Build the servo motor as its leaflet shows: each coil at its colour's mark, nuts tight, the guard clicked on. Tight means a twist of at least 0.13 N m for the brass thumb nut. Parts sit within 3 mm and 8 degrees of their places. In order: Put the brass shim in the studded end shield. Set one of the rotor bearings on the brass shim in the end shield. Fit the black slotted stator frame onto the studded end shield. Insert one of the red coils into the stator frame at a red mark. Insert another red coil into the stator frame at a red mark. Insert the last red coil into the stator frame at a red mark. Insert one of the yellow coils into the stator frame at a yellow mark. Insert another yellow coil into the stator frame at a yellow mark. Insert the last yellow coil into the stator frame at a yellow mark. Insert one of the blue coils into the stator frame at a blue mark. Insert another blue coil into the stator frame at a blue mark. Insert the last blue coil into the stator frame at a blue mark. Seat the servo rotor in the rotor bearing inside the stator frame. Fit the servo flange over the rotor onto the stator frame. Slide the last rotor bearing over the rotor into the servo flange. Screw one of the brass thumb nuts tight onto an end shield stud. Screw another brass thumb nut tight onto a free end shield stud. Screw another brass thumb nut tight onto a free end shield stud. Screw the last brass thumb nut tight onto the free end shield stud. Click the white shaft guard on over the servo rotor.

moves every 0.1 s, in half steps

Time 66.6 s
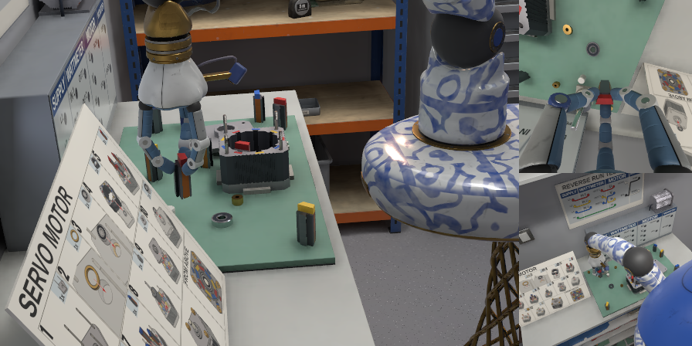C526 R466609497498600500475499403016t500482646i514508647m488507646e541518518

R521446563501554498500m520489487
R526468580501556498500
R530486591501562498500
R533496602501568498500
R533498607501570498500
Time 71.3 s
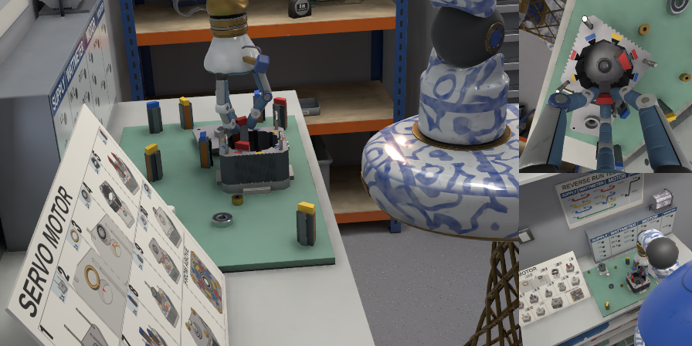C526 R484621553503600496400502494016t500482646i514507647m488507646e545511534

hold
hold
R501500498t501514494i483488490m514492493
R501502498t500505498i494496497m505497498
Rt500499500i501500500m500501500
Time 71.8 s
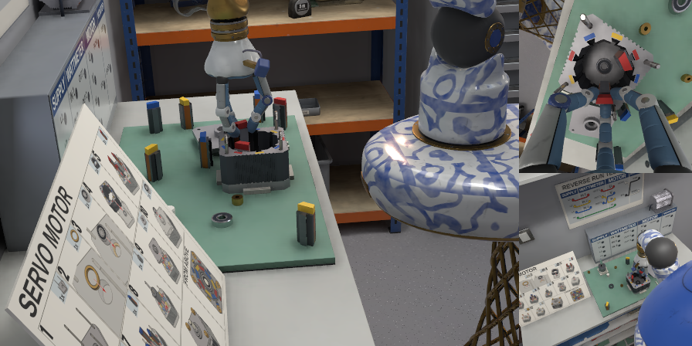C526 R484622553502600496400502494018t500481647i514508647m487507646e545511534

R500500500t500499500i501500500m499501500
Rt500498499i501501499m499501499
R500496500t500498499i502501499m498501499
R500484500t500495500i506503500m494503500
R501474503t500492500i509505500m490506500
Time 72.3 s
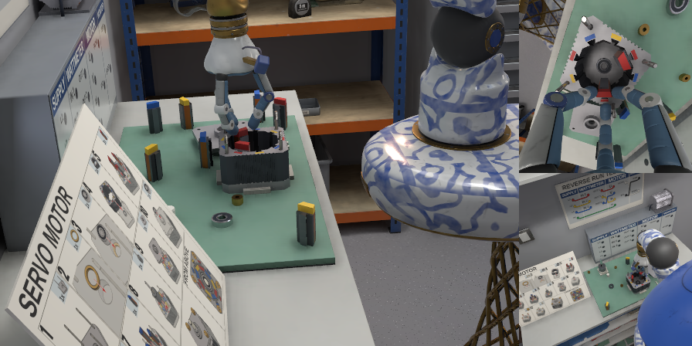C526 R484621553502600496400502494024t500477646i517509646m485509646e545510535

R508478518500502500500t500494500m491505501
R516486540502504501500i505503500
R526494566502508501500e511492518
R533498586502510501500
R538500598504514500500
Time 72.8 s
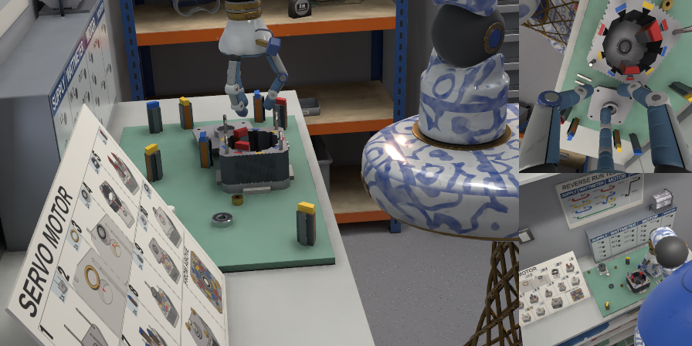C526 R491618569501600497400501500040t500472646i525514647m476514647e549508540

R542500603506516501500
R542500603506516501500m499500500
R540502599504514500500
R532508585504510500500
R525514565504508500500
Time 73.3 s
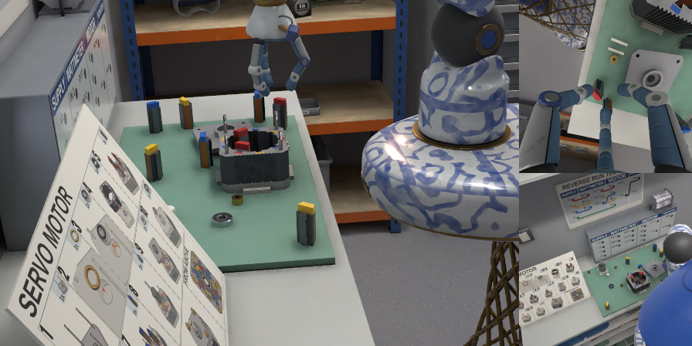C526 R501619594500600500401500512041t500472646i525514647m475514647e548507547

R515522539
R506528517502502501500
R501520503
hold
R501500498
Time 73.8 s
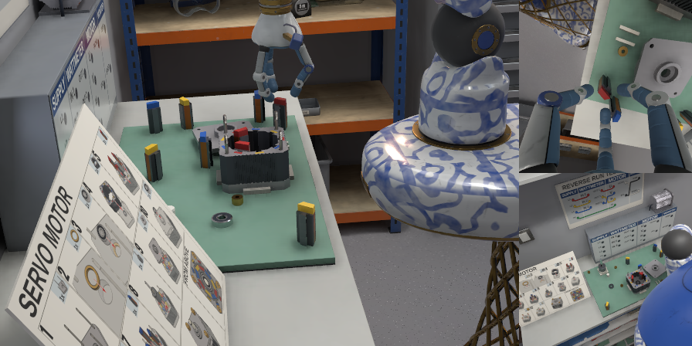C526 R502623598499600501401499514041t500472646i525514647m475514647e544509549

hold
R500502500t500502500i497499500m503499500
R500516500t500504500i495498500m504498500
R500528500m504498500
R499530502t500504500i495497500m504497500
R502524501t500504500i495497500m504497500e476512498
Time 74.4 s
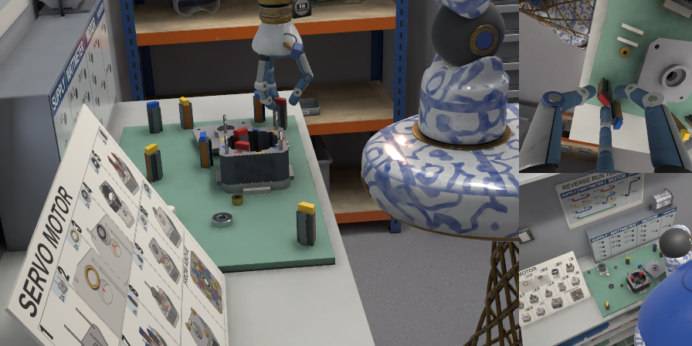C526 R502628598500600501401499514032t500476646i520512647m479512647e540511549

R502512501500500500500t500504500m504497500e486508496
Rt500504501i495497500m505498500
Rt500504501i495497500m505498500
Rt500504500i495497500m505498500
Rt500506500i499500500m500500499
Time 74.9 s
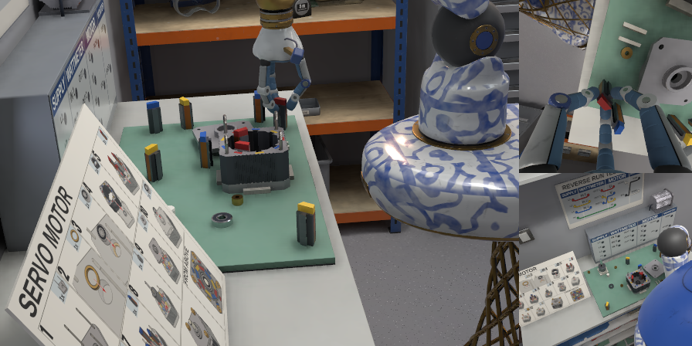C526 R503630598500600501401500514020t500481647i515508648m484509647e538512549

R500500500t500504498i495497497m505497497
Rt500510495i486492492m513492492
Rt500515492i479488487m521488488
Rt500517491i477487485m523487486
Ri478487486
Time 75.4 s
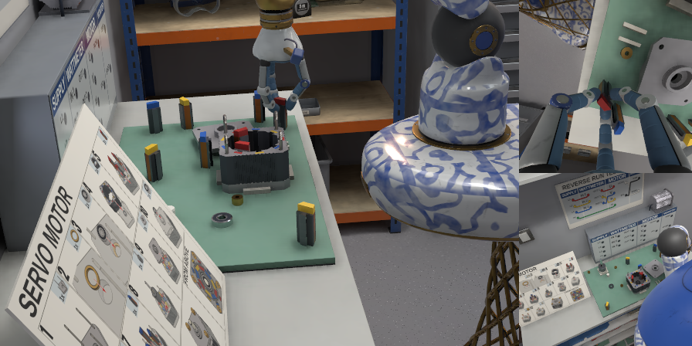C526 R503630598500600501401500514017t500483646i513508646m485508646e538512549

hold
R500496500i479488486
R500488500
R500470500500496500500
R500450500500488500500
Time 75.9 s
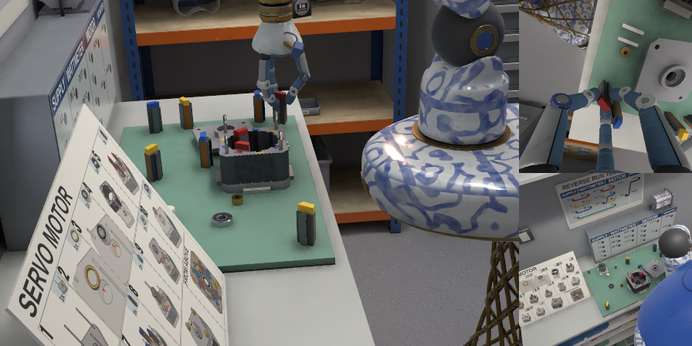C526 R503625598500600501401499512017t500483646i513508646m485508646e540511549

R500424496500468500500
R500406488500444500500
R498402476500424500500
R497410461501416498500
R496434447499414497500
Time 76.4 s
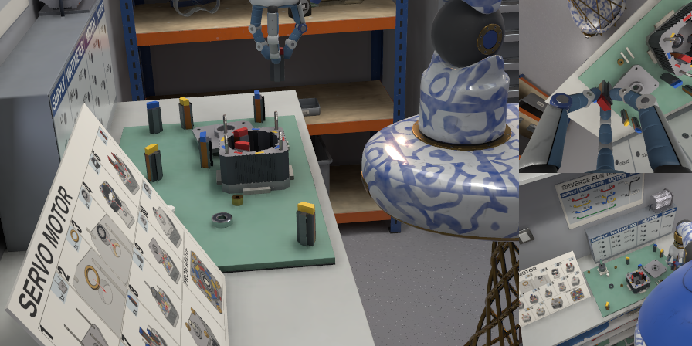C526 R502602591499600501411499454016t500483646i513508646m485508646e564503553

R496462435499416497500
R495482421500412500500
R493494413500410500500
R495498409498408499500
R494500406498408499500
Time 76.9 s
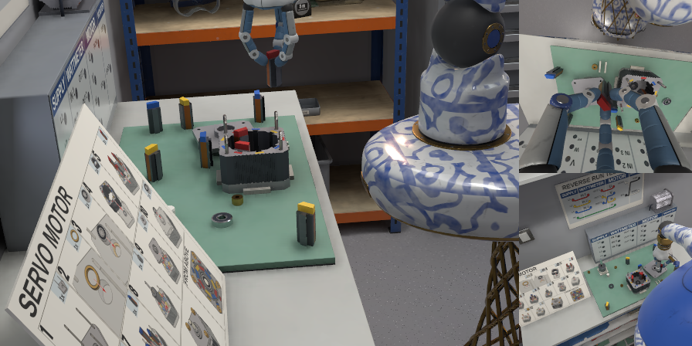C526 R500599569499600501475501403016t500483646i513508646m485508646e574503557

R494502402498408499500
R494506402498412499500
R495518416498426499500
R496532435497444501500
R498542460499462502500
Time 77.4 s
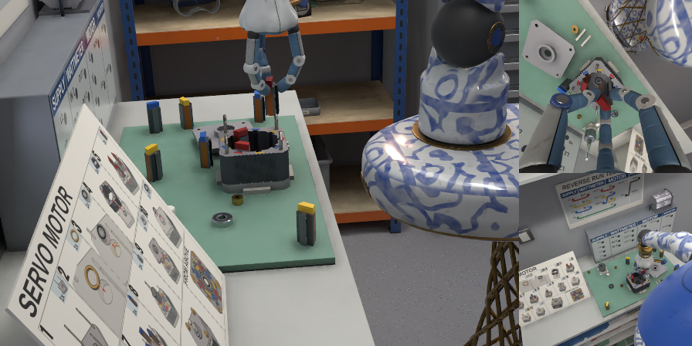C526 R499603548499600501538501408016t500483646i513508646m485508646e571503554

R499544481500476500500
R500528496497488501500
hold
hold
hold
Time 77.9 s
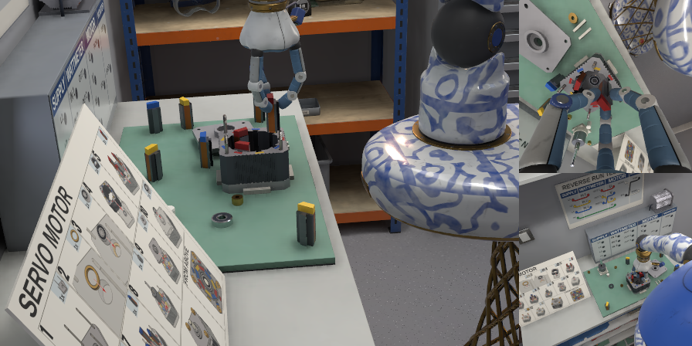C526 R499609546499600500549500413016t500483646i513508646m485508646e568503551

R499510502502498501500
R499520502502494501500
R500518500502494501500
R500514500
R502510501
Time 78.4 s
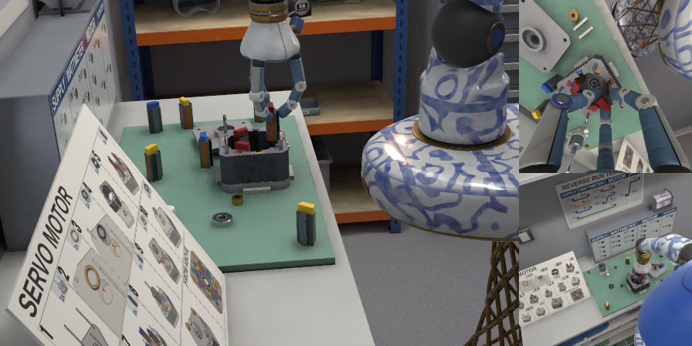C526 R499614546498600501552502414016t500483646i513508646m485508646e566503549

R500508500
R500506500
R500502500
hold
hold
R500516500
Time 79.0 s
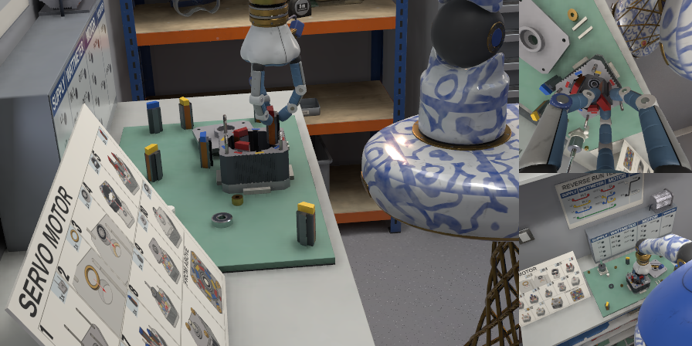C526 R499615546498600501552502414016t500483646i513508646m485508646e565503548

R500532500
R500534500
R500526500e480506475
R500514500e488504481
Re497502494
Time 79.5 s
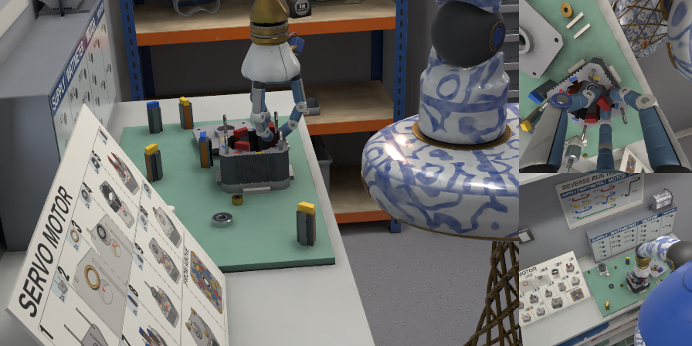C526 R499622546498600501552502414016t500483646i513507646m485508646e560504543

Rm521488488
hold
R500500500t500513493i484491490m517491491
Rt500505498i494497497m506497497
R500502500t500499500i501500500m500500499
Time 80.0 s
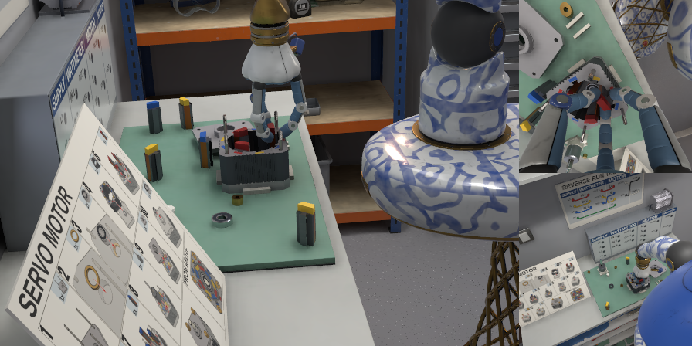C526 R499622546498600501552502414017t500483646i513508646m485509647e560504542

Rt500499500i501500500m499501500
Rt500498500i501501500m499501500
Rt500498500i501501500m498501500
R500496500t500494500i506504500m495502500
R500482500t500491500i510505500m492504500
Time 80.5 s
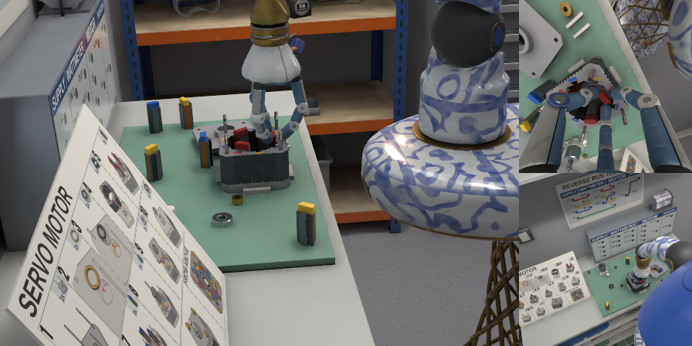C526 R499622546498600501552502414023t500480647i515509647m483510647e560504542

R497466501501502498500
R481460501500506500500i506503500
R458466501500512500500
R430474501500520500500
R411482502498526499500
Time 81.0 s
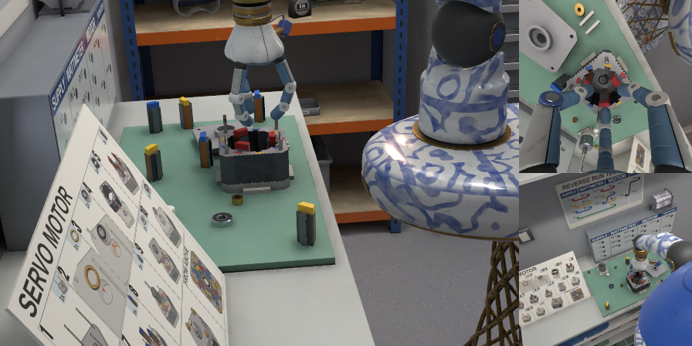C526 R492614546498600501546502411041t500472647i525514647m476514647e558505541

R413490503498526499500
R425496503500524500500
R446500501501520503500
R462500501499514502500
R459500504499516502500
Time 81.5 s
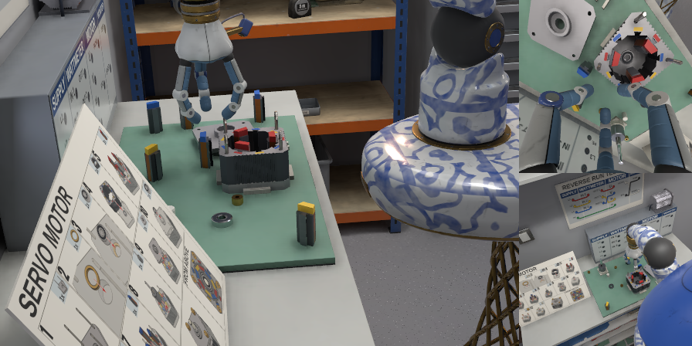C526 R473612547499600501526502403041t500472647i525514647m475514647e543511533

R441502503499520502500
R420510502499526502500
R408516502499530502500e423556477
R419526504500526500500
R439536502499518502500
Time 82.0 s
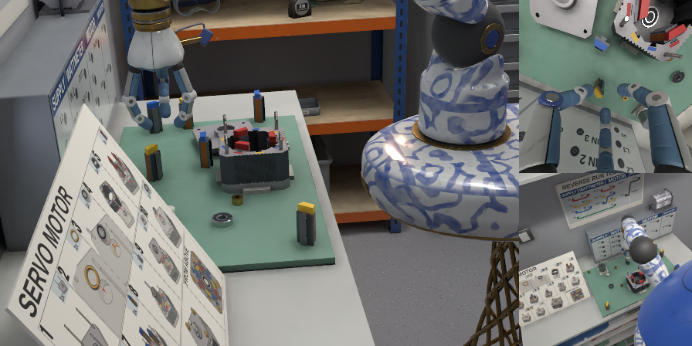C526 R453616548500600501502501400041t500472647i525514647m475514647e526524528

R466540503501512503500
R487540502501506503500
R498524499
R500508500
hold
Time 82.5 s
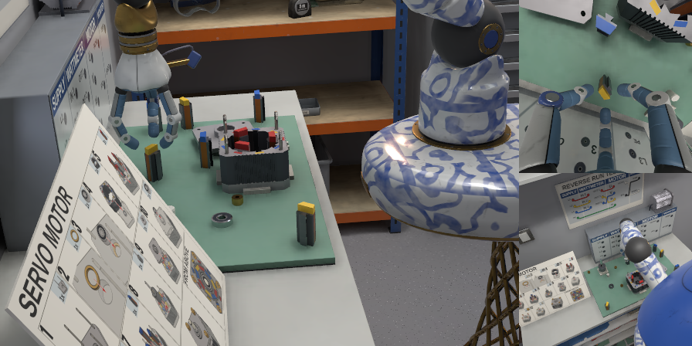C526 R448623548499600501497501400041t500472647i525514647m475514647e521529527

hold
R500514500t500505500i495498500m505498500
R500528500
R500530500t500505500i495498500m505497500
R502524501t500505500i495497500m505497500
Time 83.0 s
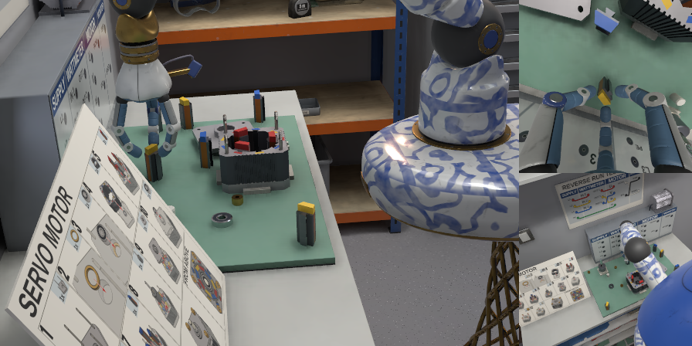C526 R448628548499600501497501400032t500476647i521512647m480512647e519530527

R502514501t500505500i495497500m505497500
Rt500505500m505497500
Rt500505500i495497500m505497500
R500498500t500505500i495497500m505497500
Rt500500499i495497500m501499500
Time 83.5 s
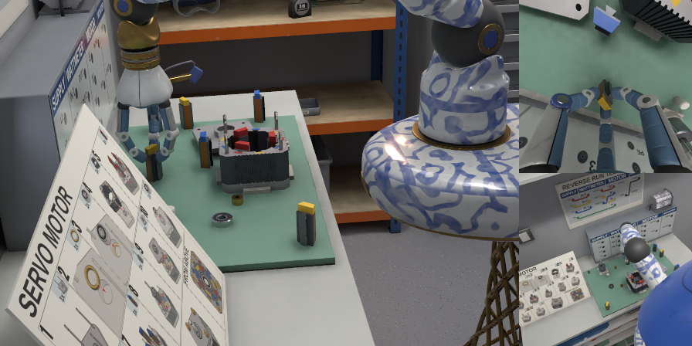C526 R448630548499600501497501400020t500482648i515509648m485509648e519531527

Rt500505498i495497497m506496497
Rt500512494i487492492m515491491
Rt500514493i485491490m517490489
Rt500513494
Rm516490491
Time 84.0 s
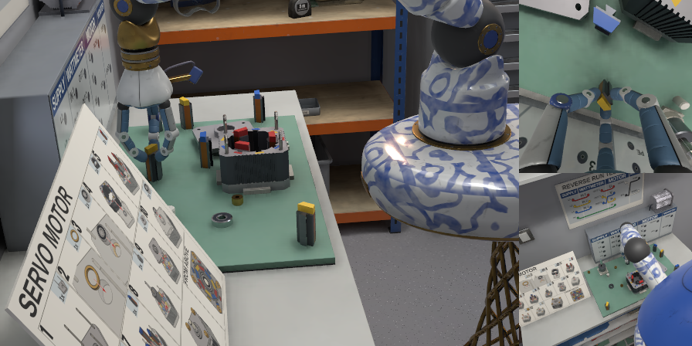C526 R448630548499600501497501400017t500483646i514508646m486509647e519531527

hold
R500494500i486492492
R500488500
R500470500
R500452500500504500500e514486499
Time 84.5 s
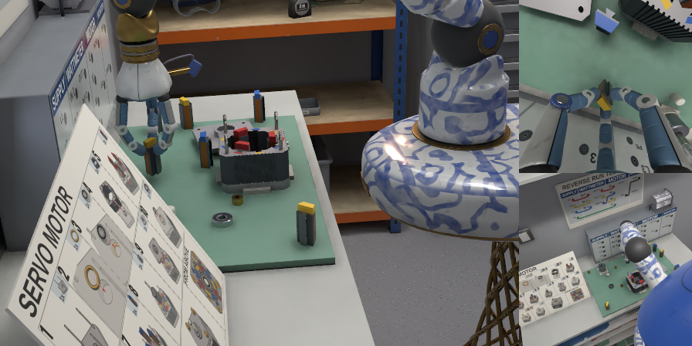C526 R448625548499600501497501400017t500483646i514508646m486509647e520530528

R505426499498514499500e524478498
R511408497498522499500t500514493i484491490m518489489e535470499
R525406493500528500500t500516492i482490489m520487487
R537420492500532500500t500517491i480489487m522486486
R553446489501532498500
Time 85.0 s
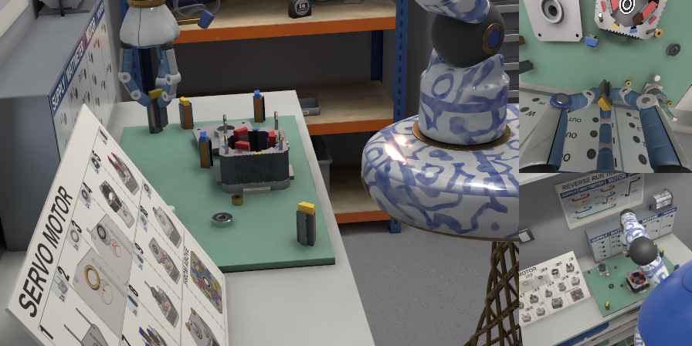C526 R453605547498600501476500403017t500483646i513508646m486508647e530521527

R565470484499532497500
R582488478499538497500e575460495
R599496476501542498500e587458502
R607498474501542498500e596456518
R606502473501540498500e594458538
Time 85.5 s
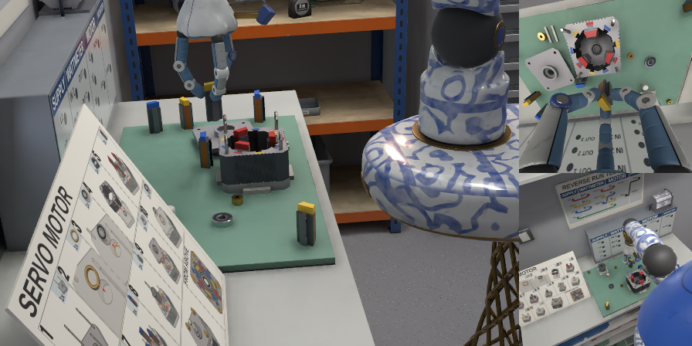C526 R478601540498600501441499419016t500483646i513508646m486508647e552510529

R592512477499532497500e574468548
R573522482499524497500e551480543
R545532489501516498500
R524536495501510498500
R508524498
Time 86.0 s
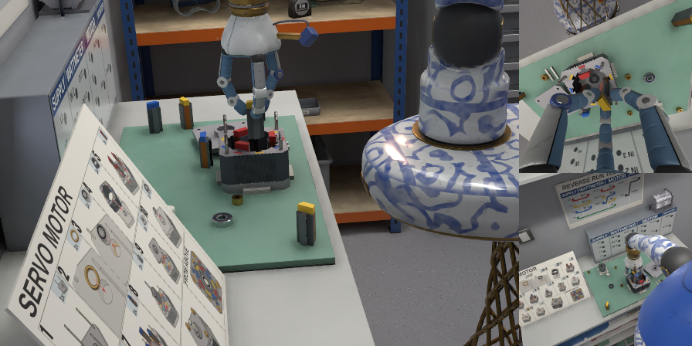C526 R492609537499600501428499431016t500483646i513508646m486508647e563505537

hold
hold
hold
R501504498503500499500
R501508498504500500500
R500512500
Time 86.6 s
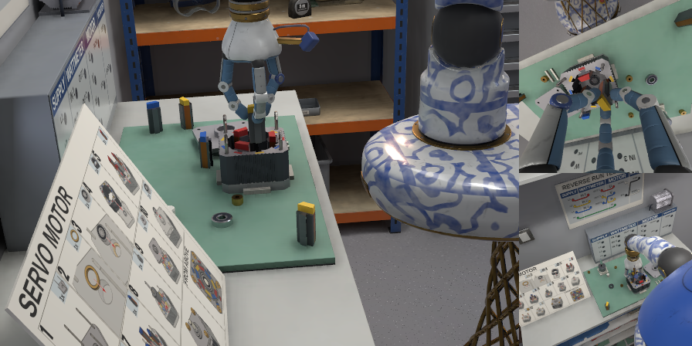C526 R492610537499600502428501431016t500483646i513508646m486508647e562505535

R500512500
R500512500
R500512500i481488488m521485485
R499512502
R500510500
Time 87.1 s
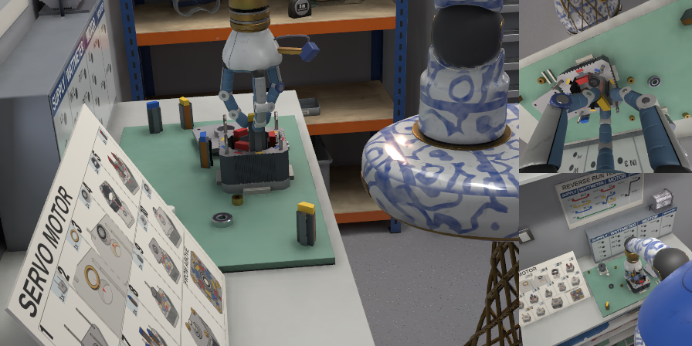C526 R492614537499600503428501431016t500483646i513508646m486508647e560506532

R500506500
hold
hold
hold
R500510500
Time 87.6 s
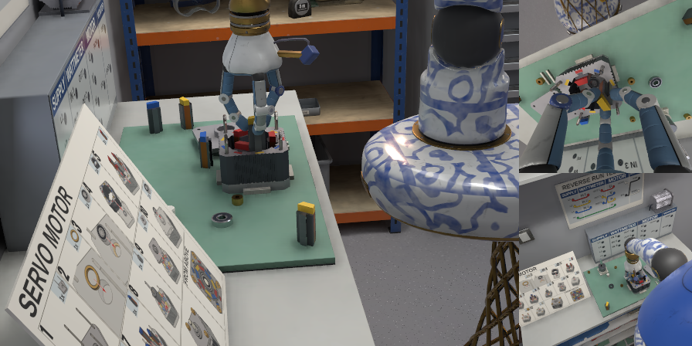C526 R492615537499600502428501431016t500483646i513508646m486508647e560507531

R500520500
R500522500
R502516501
R500508500
R500502500
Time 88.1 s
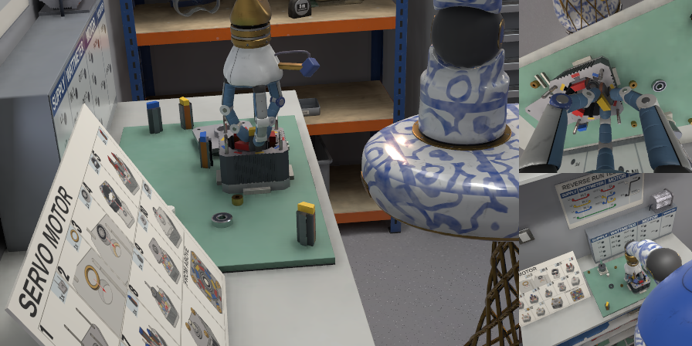C526 R492620537499600503428501430016t500483646i513508646m486508647e557508529

hold
hold
R500500500t500509496i490494495m511492494
R500502500t500501500i499500500m501500500
Rt500499500i501500500m499500500
Rt500499500i501501500m499501500
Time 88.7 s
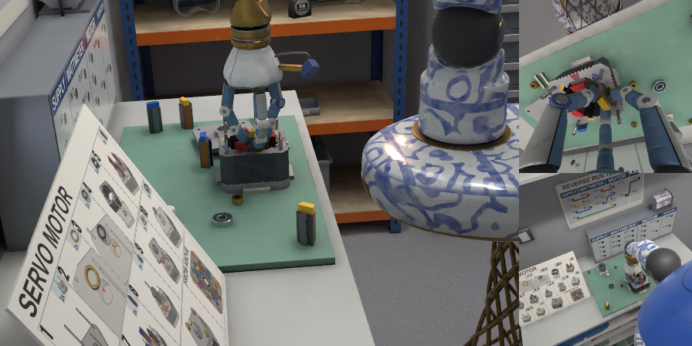C526 R492620537499600503428501431020t500482647i515509647m484509647e557508528

Rt500498499i501501499m499501499
R500496500t500498499i502501499m498501499
R499482502t500492500i508504500m493504500
R499468506t500491500i509505500m492505500
R489468524500502500500
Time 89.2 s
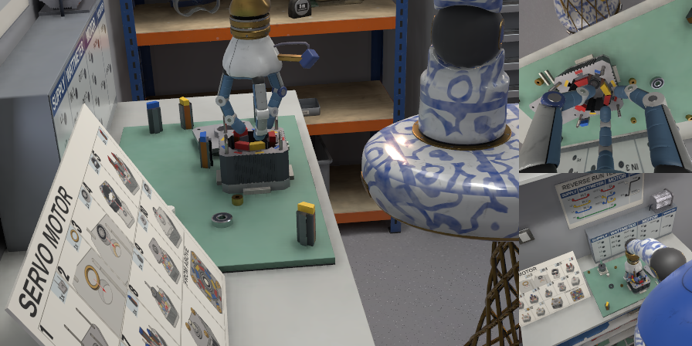C526 R492616537499600503428501431033t500475646i520512646m479512647e559507531

R476474546500504500500t500497500
R460484574500506500500e465510493
R451492592500508500500e445520487
R447498599500508500500e432524493
R445500602500510500500e425528505
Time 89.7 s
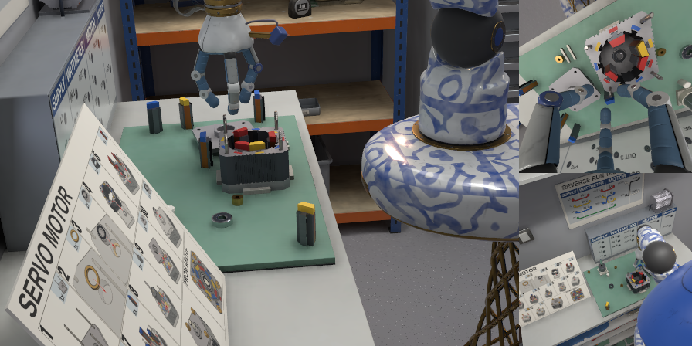C526 R480612560500600502424501436041t500472646i524514646m476514647e548510531

R447500603499512502500e423530513
R447500603499512502500
R445500602499510502500
R445500602502510501500
R446504601501510503500
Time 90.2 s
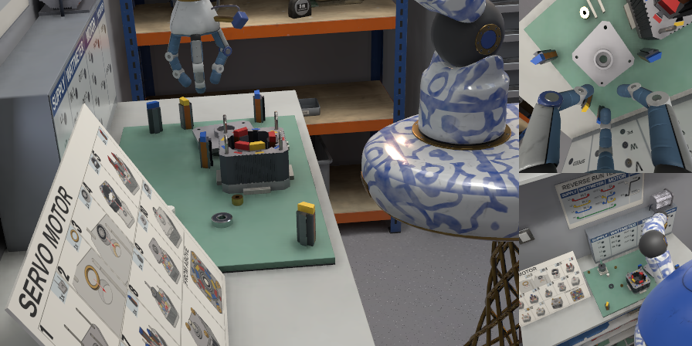C526 R466612588501600501417501444041t500472646i524514646m476514647e527520538

R450510598501510503500e432550550
R457524582499508502500
R468536560501506503500
R481542533
R492542514
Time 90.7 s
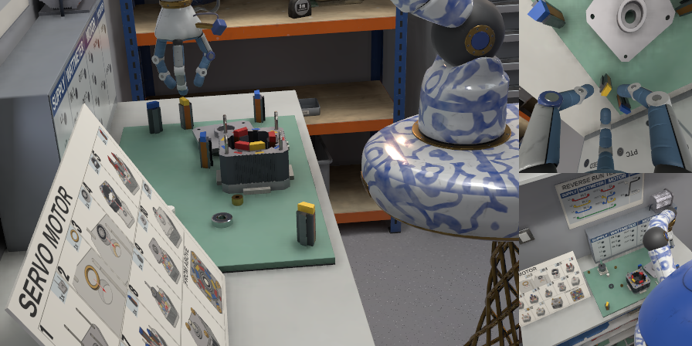C526 R457621605500600501414500448041t500472646i524514646m476514647e513532550

R498526503
hold
R501500498
hold
hold
hold
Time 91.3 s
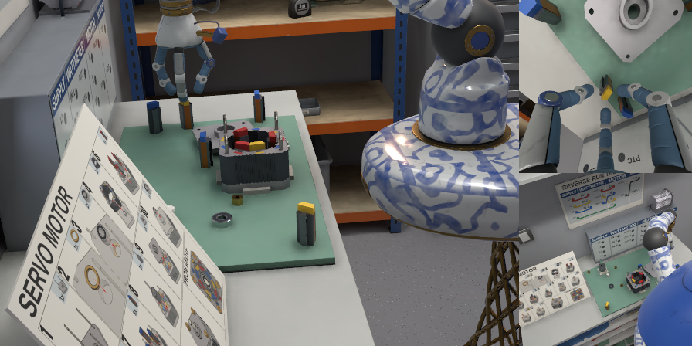C526 R457623605499600501415500448041t500472646i524514646m476514647e512533550

R500514500t500505500i497498500m504497500
R498528499
R498530499i497498501m504497500
R500524500t500505500i497498500m504497500
Ri496498500m504498500
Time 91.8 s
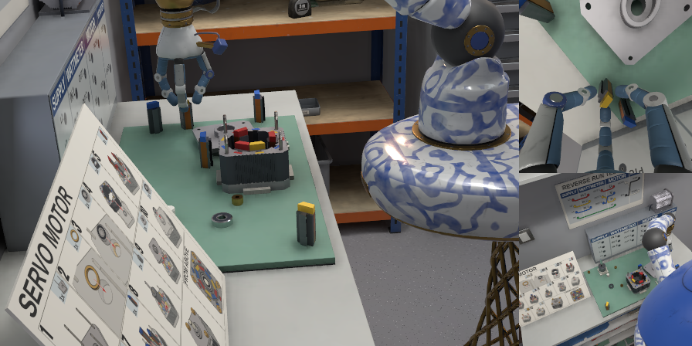C526 R457629604499600501415500448031t500477646i521512647m480511647e510535550

R500504500t500504500i496498500m504498500
Rt500505500i496498500m505498500
Ri496498500m504498500
Rt500505500i496497500m505497500
Rt500499500i496497500m500500499
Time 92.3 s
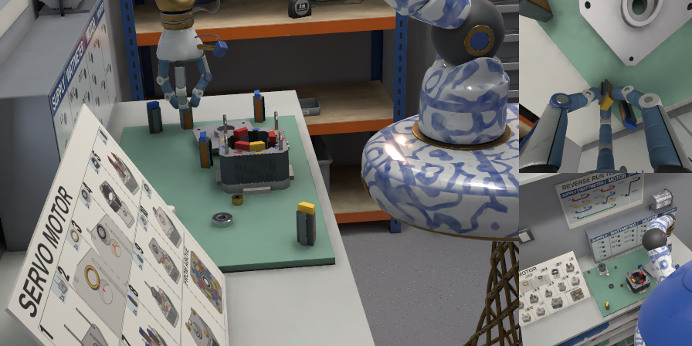C526 R457630605499600501415500448021t500482647i516510647m484509647e510535550

Rt500503498i496498498m505497497
Rt500510495i489494493m513492492
Rt500514493i486492491m517490490
Rt500513494m516491491
hold
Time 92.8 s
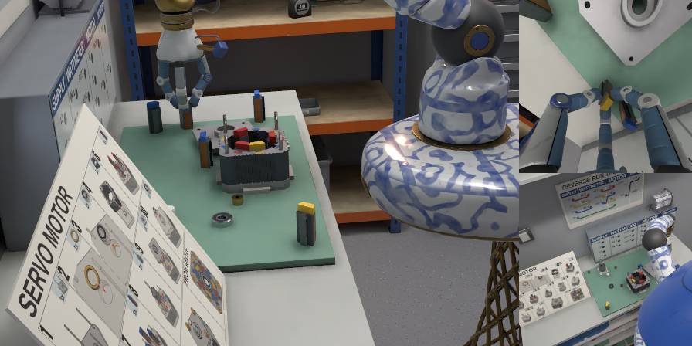C526 R457630604499600501415500448017t500484646i515508646m485508646e510535550

R500494500
R500488500
R500472500498498499500
R501454498498492499500e512488495
R502430497500474500500
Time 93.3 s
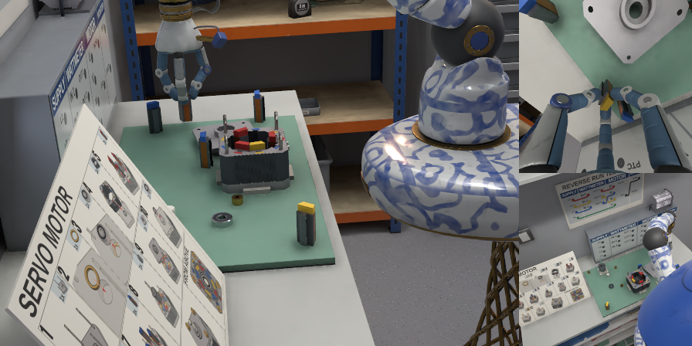C526 R457624605500600501416500446017t500484646i515508646m485509646e512533550

R504410489500452500500
R510404478500436500500t500513494i484491491m517490490
R517410466500426500500t500515493i482490490m519488489
R521430452501424498500t500516492i480489488m521487487
R525454441501424498500e551458479
